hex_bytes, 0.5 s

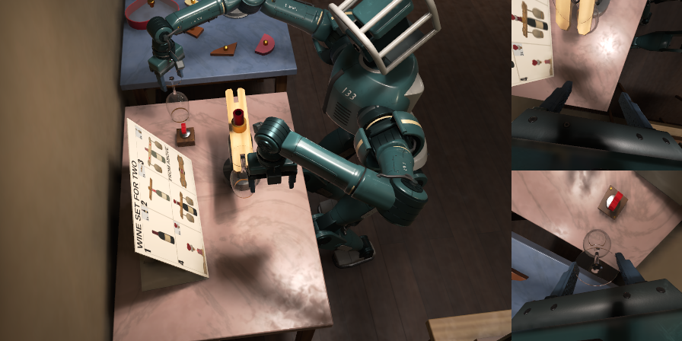R -290 1112 1080, 1 100 1, -62 1 -78, 67. L 27 991 602, 1 100 1, 99 -1 11, 86. Base. Camera 1291, -1 84 55, 100 1 0

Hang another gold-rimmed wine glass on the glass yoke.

9E97664F680A8099E0724800800800800800800378800800800
